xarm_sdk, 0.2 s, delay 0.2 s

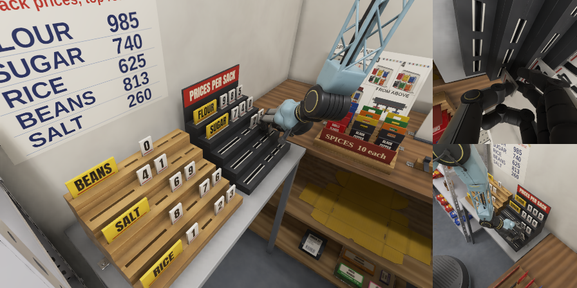R 513 -542 910, 43 -58 -69, 85 1 52, 0, tips 0 5 166, 30 33 179, 0 28 179, -30 -25 119. Camera 456 196 1364, 29 -74 -61, -93 -37 1
arm.set_servo_cartesian([513.4, -542.5, 909.7, 142.8, 29.9, 70.0])
arm.set_gripper_position(0)
arm.move_thumb(0.0, 5.4, 165.5)
arm.move_index(30.3, 33.2, 178.6)
arm.move_middle(0.0, 27.8, 179.0)
arm.move_ring(-30.3, -25.3, 119.2)

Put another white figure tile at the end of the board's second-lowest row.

arm.set_servo_cartesian([514.9, -539.7, 903.3, 142.8, 29.9, 69.8])
arm.move_thumb(0.0, 5.8, 165.4)
arm.move_index(30.3, 34.0, 178.6)
arm.move_middle(0.0, 24.5, 178.8)
arm.move_ring(-30.3, -25.2, 119.1)
